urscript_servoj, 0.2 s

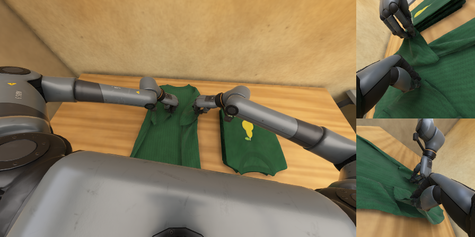R joints 33 61 -57 124 73 -40 -19, 451 -40 103, 3 17 -98, 22 96 18, 0, tips 15 39 124, 24 50 125, 6 50 125, -13 48 121. L joints 56 67 -87 120 62 -33 6, 468 108 50, -4 9 -100, -40 91 10, 0, tips 16 -39 124, 24 -51 125, 6 -50 125, -13 -48 121. Torso joints 707. Base. Head 9 62. Camera 114 10 643, 46 7 -88, 16 -99 0
servoj([0.5771, 1.0589, -0.9916, 2.1672, 1.2759, -0.6913, -0.3255]) # right
rq_move(255) # right
set_thumb([0.015, 0.039, 0.124]) # right
set_index([0.024, 0.050, 0.125]) # right
set_middle([0.006, 0.050, 0.125]) # right
set_ring([-0.013, 0.048, 0.121]) # right
servoj([0.9786, 1.1718, -1.5267, 2.0867, 1.0761, -0.5765, 0.1010]) # left
rq_move(255) # left
set_thumb([0.016, -0.039, 0.124]) # left
set_index([0.024, -0.051, 0.125]) # left
set_middle([0.006, -0.050, 0.125]) # left
set_ring([-0.013, -0.048, 0.121]) # left
set_torso([0.707])
set_base([0.000, 0.000, 0.0000])
set_head([0.1561, 1.0826])

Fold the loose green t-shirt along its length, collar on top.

set_thumb([0.023, 0.080, 0.100]) # right
set_index([0.022, 0.025, 0.111]) # right
set_middle([0.006, 0.036, 0.117]) # right
servoj([1.0224, 1.2100, -1.5486, 2.1132, 1.1311, -0.5578, 0.0600]) # left
set_thumb([0.023, -0.080, 0.100]) # left
set_index([0.022, -0.024, 0.111]) # left
set_middle([0.006, -0.037, 0.118]) # left
set_ring([-0.012, -0.048, 0.121]) # left
